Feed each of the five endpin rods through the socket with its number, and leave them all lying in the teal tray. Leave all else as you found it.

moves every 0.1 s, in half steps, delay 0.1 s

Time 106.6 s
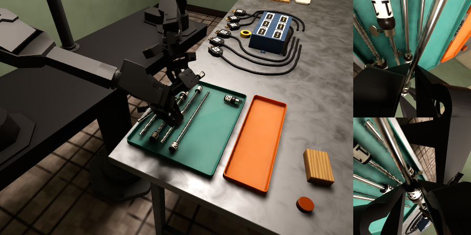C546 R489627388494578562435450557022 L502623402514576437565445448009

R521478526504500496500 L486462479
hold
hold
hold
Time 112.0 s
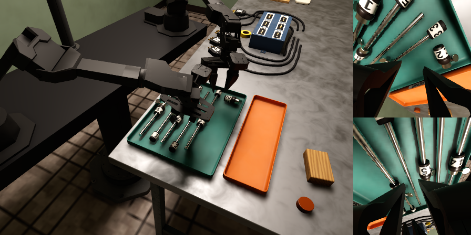C546 R510635383510592538410493542024 L538628408497595469593514534038

L557478526511406513500
L550492521509418509500
L540502514507438505500
L529514509504456504500
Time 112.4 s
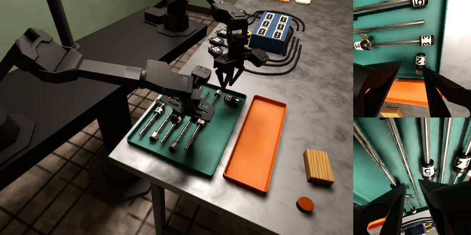C546 R511636383511592537409494542024 L545628413502597477566516574038

R503486506 L521518504502472502500
L512510499
L510502497
hold
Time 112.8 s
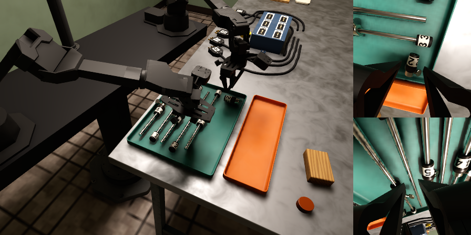C546 R511636383511592537409494542024 L548633414504598482550514586038

hold
hold
hold
R507458509499498492500 L502494498498500498500
R509434513497500486500 L498500496498504498500
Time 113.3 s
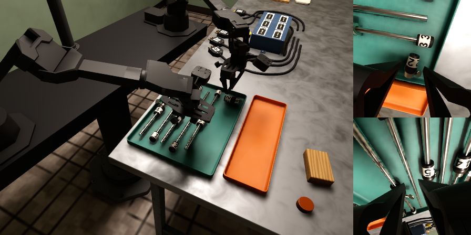C546 R511636383511592537409494542024 L548634414504598482549514586038

R514416523490500479500 L495510494498504496500
R517406532485500475500 L495520492
R518432540482498478500 L495526490
R516472543482498484500 L495530488
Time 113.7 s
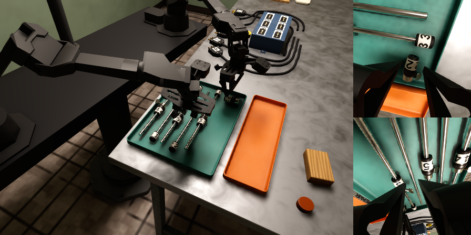C546 R512631385517594531409503542024 L548638414504598482550513586038

R514498537485498487500 L495524488
R515506527 L495518488
R512508517495500492500 L495508490
R509506509 L495500490
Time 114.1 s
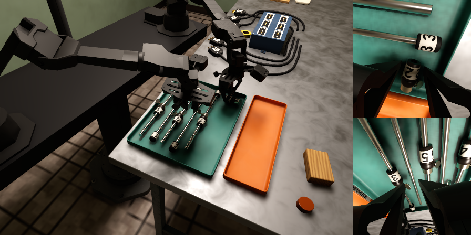C546 R514633390521595525409509541024 L548644413504598482550513586038

hold
R505492506
hold
L495490490498504498461
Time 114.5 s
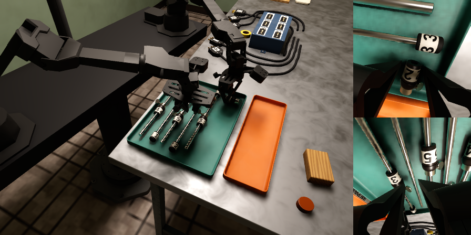C546 R514635390521595524409510541024 L548644413505598482550513585039

hold
L495490490
hold
hold
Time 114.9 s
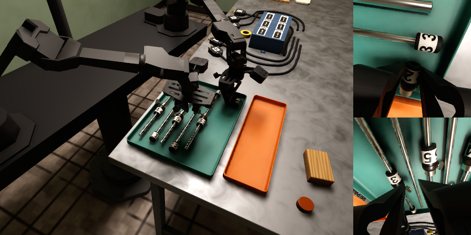C546 R514635390521595524409510541024 L548644413505598483551513585022

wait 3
R506458497501500494500 L494452484492502497500
R509430489503500490500 L496418478487502495500
R506414477505500491500 L498388480485504495500
R504404463507502493500 L498366482485508491500
R504428455508502499500 L499362490485518487500
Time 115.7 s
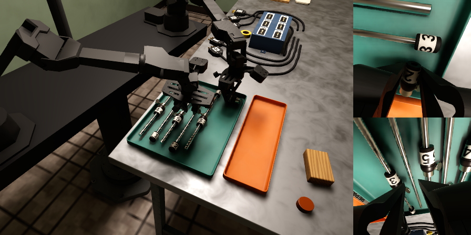C546 R513633389519595525409508540024 L548641413505598483551512585022

R502464456507502505500 L498374500486532479500
R503492468505502506500 L497386506485550467500
R504512483505500506500 L495396513485568455500
R504516500 L493396513484584445500
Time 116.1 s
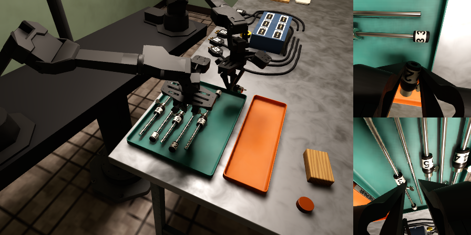C546 R512631383514595528409501542024 L549629415511597479567508574022

R503508510502498500500 L491392515486596437500
R503496510 L492388517487602431500
L494386521488604425500
L494386523490602423500
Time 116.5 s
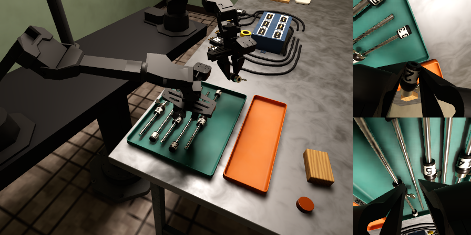C546 R512635383512595528409499542024 L548620418525592468592488537022

L494388525492602420500
L497390526494598418500
L501392528495594416500
L499398526494586420500
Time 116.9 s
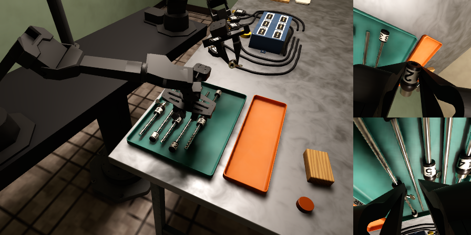C546 R512635383512595528409499542024 L548608422538577448581445478022

L496404522494574426500
L489416515494558440500
L482430506494542456500
L475448492493526473500
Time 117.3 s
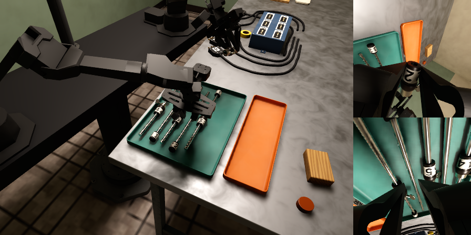C546 R512635383512595528409499542024 L547599425540564434544424452022

L472462483
L470468479
L474470483
L484472486492502499500
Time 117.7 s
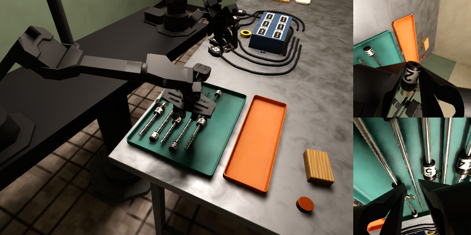C546 R512635383512595528409499542024 L543597424539560430530420448022

hold
hold
R505490510500498496500
R505496510
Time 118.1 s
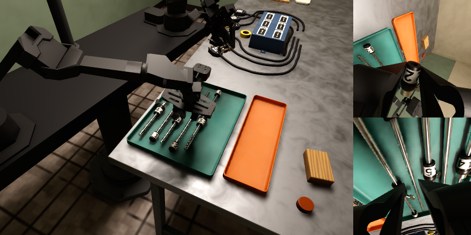C546 R512635383512595528409499542024 L542597424539560430530420448022

R505506514
R506516518
R506524521
R507528525
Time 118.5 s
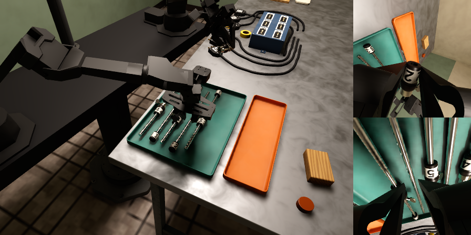C546 R512639384512595528409499542024 L542597424539560430530420448022

R508522523
R508516521
R508506515
R507496511
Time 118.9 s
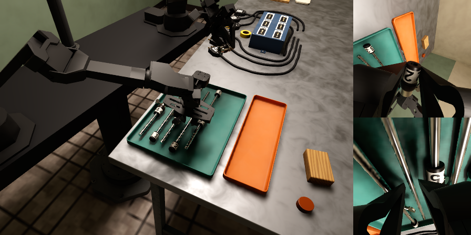C546 R512644386512595528409499541024 L542597424539560430530420448022

hold
R505488508502498496500
R505488508502498496477
hold
R505488508
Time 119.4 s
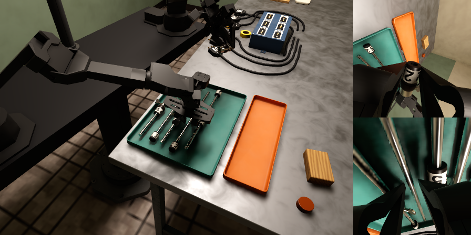C546 R513645386512595528409499541009 L542597424539560430530420448022

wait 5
R510456503501500492500
R516424496501502488500
R514394495501504488500
R507368493503506490500
R496352496507512491500
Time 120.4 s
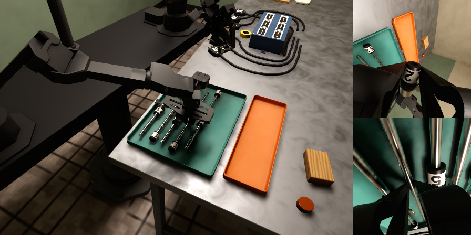C546 R512643386511595528409498542009 L542597424539560430530420449022

R478352502512522499500
R454356507521534506500
R431362511528544515500
R411354515536552518500
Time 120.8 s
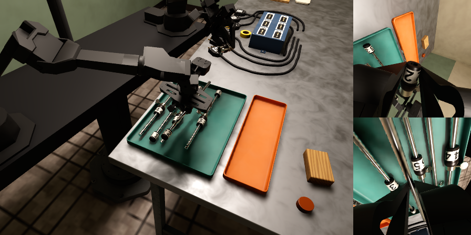C546 R508630387510595531414493550009 L542597424539560430530420449022

R399346518542558520500
R402348520544556516500
R414360525541550512500
R439382530535540507500
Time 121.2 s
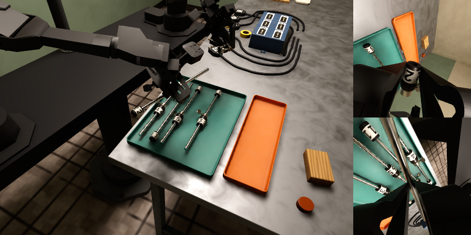C546 R491611390507587548438466571009 L542597424539560430530420449022

R465404536526528501500
R498434536518516498500
R523456532510508497500
R531466531
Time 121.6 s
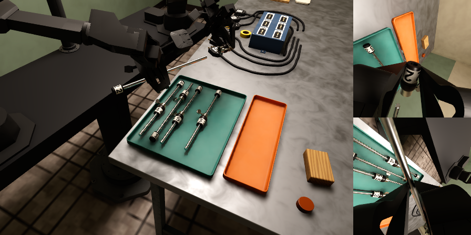C546 R486603394510581557452454574009 L542597424539560430530420449022

R533472527
R522474520
hold
hold
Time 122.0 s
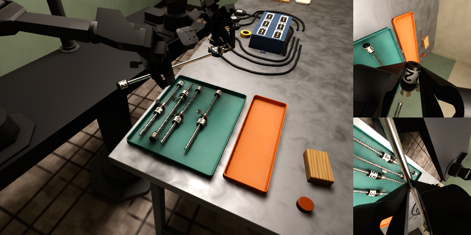C546 R489602396510581558452453574009 L542597424539560430530420449022

hold
R511472509
R513470513
R518468514
R520468516
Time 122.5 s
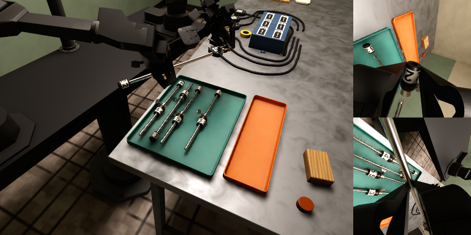C546 R490602397510581558452453574009 L542597424539560430530420449022

R520468518
R520470518
R518470516
R516470516
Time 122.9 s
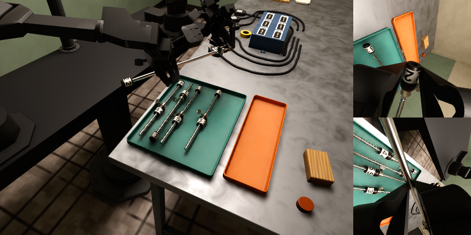C546 R493601398511581558452453574009 L542597424539560430530420449022

hold
hold
hold
hold
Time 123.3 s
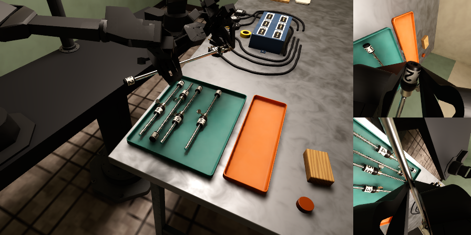C546 R494601399510581558452453574009 L542597424539560430530420449022

R507472509
R511472511
R513472513
R516472514
R516472514
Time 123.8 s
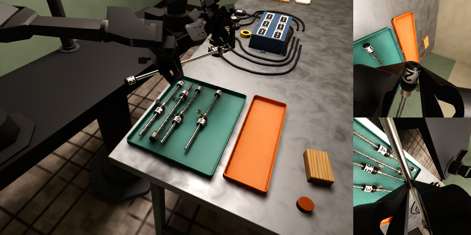C546 R495601399510581558452453574009 L542596424539560430530420449022

R516472514503500492500
R516470514
R516470514
R518468516
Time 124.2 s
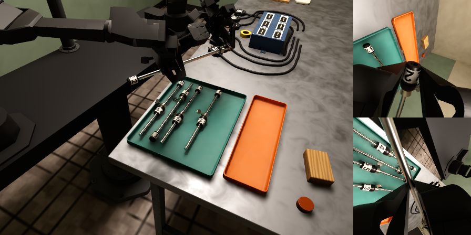C546 R496601400511581558452453574009 L542596424539560430530420449022

R518470516
hold
hold
hold
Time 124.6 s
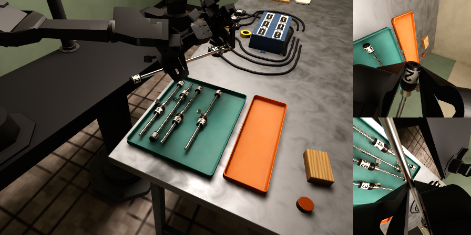C546 R498600401511581558452453574009 L542596423539560430530420449022

hold
L493476491
R507472509 L489476487
R509472509 L478478482
R509472511 L468478477
R511470511 L455476468
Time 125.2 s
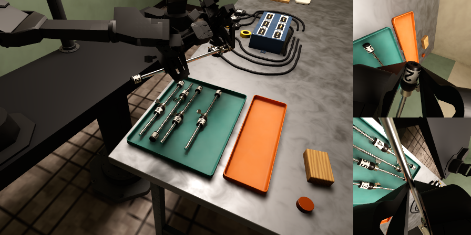C546 R498601401511581558452453574009 L541597423539560430531420449022

R511470513 L446476463494502499500
R511470513 L442474462
R512470515 L440472460
R512470515 L440472462494502499500
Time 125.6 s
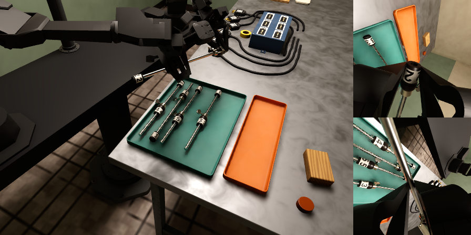C546 R499601402511581558452453574009 L534598419539560430531420449022

R512468515 L440474462
R512470515 L440474462494502501500
R511468513 L442474462
R511468513 L442474462
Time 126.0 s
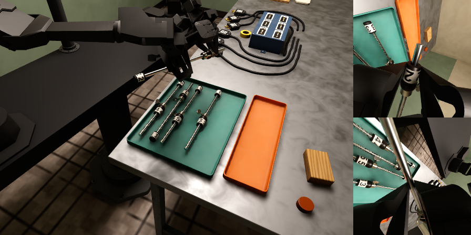C546 R500600402511581558453453574009 L527598415539560430531420448022

R511468513 L442474464
R509470513 L446474465
R509470513 L451474469
R509470513 L459474474
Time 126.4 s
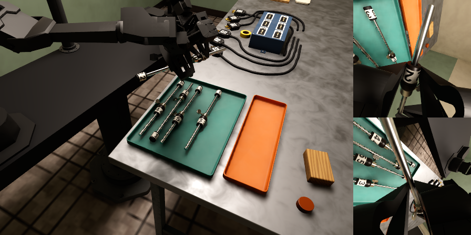C546 R501600403511581558452453574009 L519598411539561431531421448022

L470472479
hold
hold
hold
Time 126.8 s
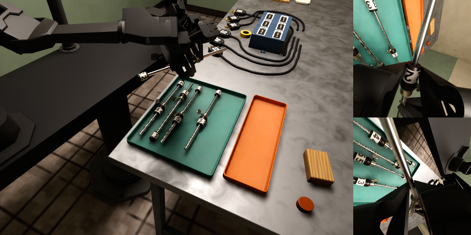C546 R502600403511581558452453574009 L515599408539561431531421448022

hold
L489470491494502501513
hold
hold
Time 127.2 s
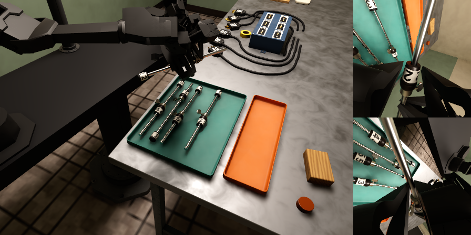C546 R502600403511581558453453574009 L515598408539561431532421448035

hold
R505470510 L491472493
R507476507499496490500 L490466503
R513484505495490488500 L485456514
R518502498486480483500 L479446528
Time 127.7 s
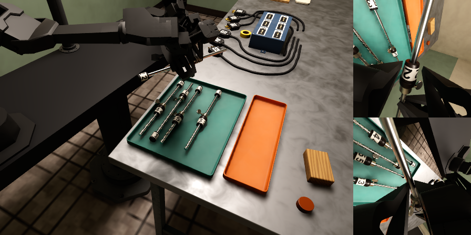C546 R502601403511581557452454575010 L515598408539561431532421448035

R525520491480472478500 L472432543
R534546482471462469500 L476428557492504499500
R544564475464454463500 L483432566
R551580473460448458500 L502440578494502499500
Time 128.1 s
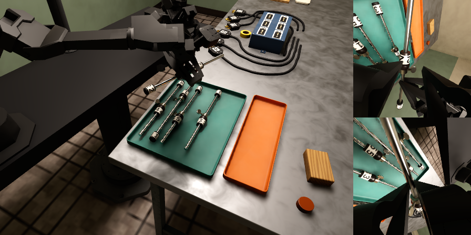C546 R505609400510587549437468571010 L512594414538561431531421447035

R551584473461446456500 L517448589494500499531
R550578477465450455500 L529454604
R542568480472456461500 L538458613
R534558482481468468500 L541462610
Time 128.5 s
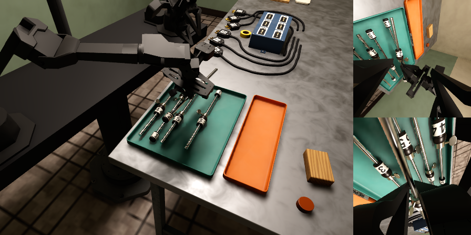C546 R513626395517593534415496553010 L513591428538561431530421446066

R529546485487478475500 L538466597492498501500
R521536490494488482500 L526470574
R516528494 L517474551
R512520495 L511478529
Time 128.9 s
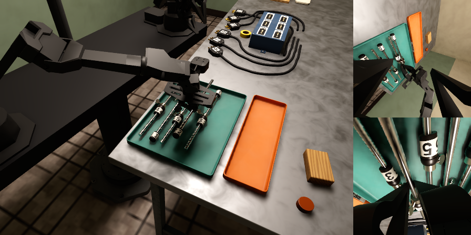C546 R516638393523593529409509541010 L518588443538561430530420448066

R510516495
R510508495501500494500
R510500495
hold
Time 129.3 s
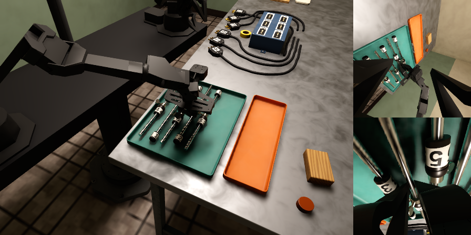C546 R516643393523593529409510540010 L518588445538561430531421448066

hold
hold
R508482495502500496513
hold
hold
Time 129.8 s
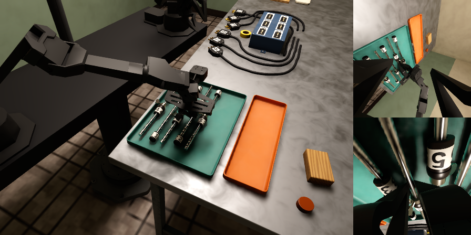C546 R516643393523593529409510540014 L518588445538561430531421448066

hold
R508472495
R505452493501500492500
R501432486
R498410476
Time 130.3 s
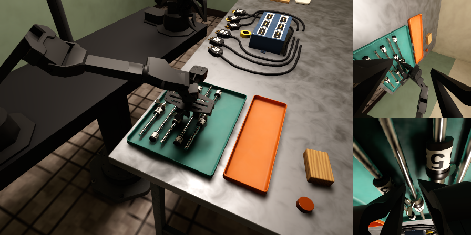C546 R515643392522593529409509540023 L518588445538561430531421448066

R491388467501502490500
R478382462501502492500
R457388456
R435394450499500494500
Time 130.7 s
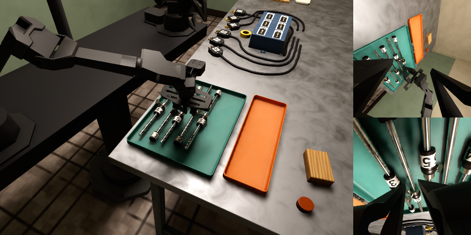C546 R511633388522593529409509540023 L518588445538561430531421448066

R416396444499500494540
R401394438499500492540
R401398438501502492539
R410406443501502490500
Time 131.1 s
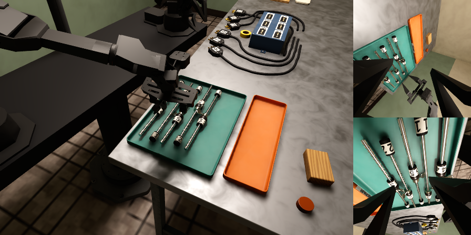C546 R497622379521593528409509540066 L518588445538561430531421448066

R429422453
R448438467501502490500
R468450481
hold
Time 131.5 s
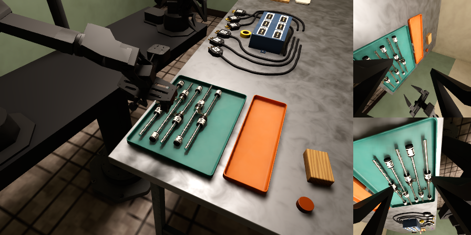C546 R487616373523593528409510541066 L518588445538561430531421448066

R495466494
hold
hold
hold
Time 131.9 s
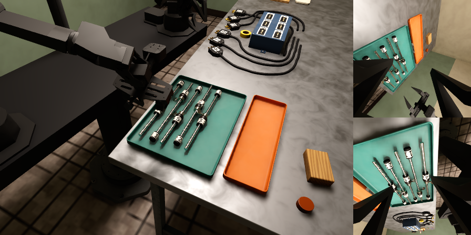C546 R486615373523593529409510540066 L518588445538561430531421448066

hold
hold
hold
hold
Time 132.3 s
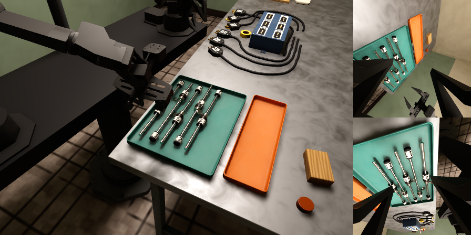C546 R486615373523593529409510541066 L518588445538561430531421448066

hold
hold
hold
hold
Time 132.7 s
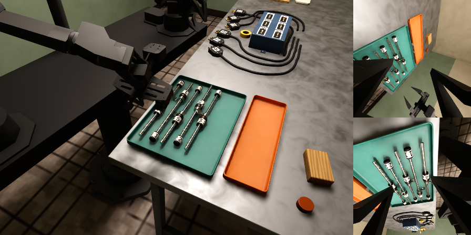C546 R486615373523593529409510541066 L518588445538561430531421448066

done
